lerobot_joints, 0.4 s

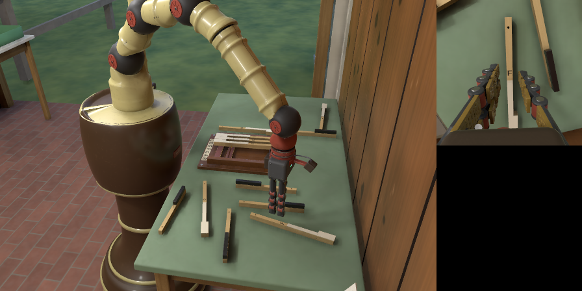R joints 24 41 24 67 0 48 163, 679 -282 906, 0 1 -100, 12 99 1, 30. Torso joints 277. Base. Camera 832 -1145 1640, -31 80 -52, 94 35 -3
{"j1.pos": 23.6, "j2.pos": 41.1, "j3.pos": 23.8, "j4.pos": 67.2, "j5.pos": 0.4, "j6.pos": 47.9, "j7.pos": 162.9, "grip.pos": 23, "t1.pos": 277.4, "forward.pos": 0.0, "left.pos": 0.0, "turn_left.pos": 0.0}

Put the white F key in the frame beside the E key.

{"j1.pos": 23.6, "j2.pos": 42.8, "j3.pos": 24.5, "j4.pos": 66.5, "j5.pos": -0.2, "j6.pos": 46.0, "j7.pos": 164.3, "grip.pos": 23, "t1.pos": 277.4, "forward.pos": 0.0, "left.pos": 0.0, "turn_left.pos": 0.0}
